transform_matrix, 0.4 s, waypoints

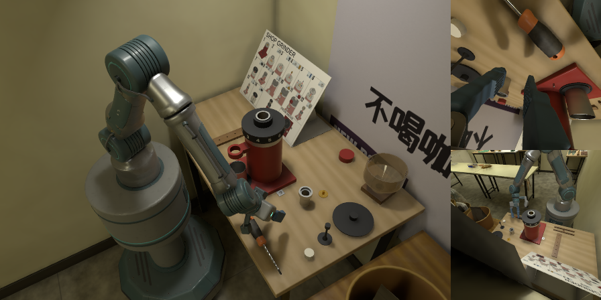R 382 -331 86, 45 28 -85, -52 86 1, 38. Base. Camera 157 -874 980, 15 67 -73, 94 -32 -10
matrix: -0.730 -0.516 0.448 0.382 -0.432 0.857 0.282 -0.331 -0.529 0.012 -0.849 0.086; gripper: 0.038
base: 0.000 0.000 0.000

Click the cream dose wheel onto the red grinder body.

matrix: -0.918 -0.256 0.304 0.448 -0.244 0.967 0.077 -0.458 -0.314 -0.004 -0.950 0.047; gripper: 0.037
